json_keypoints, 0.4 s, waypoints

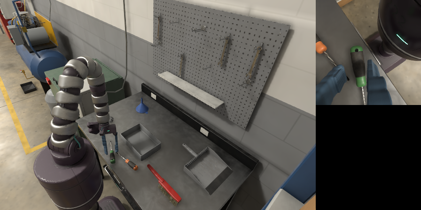R 241 42 58, -20 -34 -92, -90 43 4, 48. Camera -38 -758 1083, 52 59 -62, 76 -65 2
{"arm": {"points": [265.3, 82.5, 167.8, 271.4, 27.2, 56.3, 210.2, 56.1, 59.1]}}

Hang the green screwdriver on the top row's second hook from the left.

{"arm": {"points": [267.7, 66.7, 160.1, 271.4, 11.0, 48.6, 210.3, 40.0, 52.8]}}
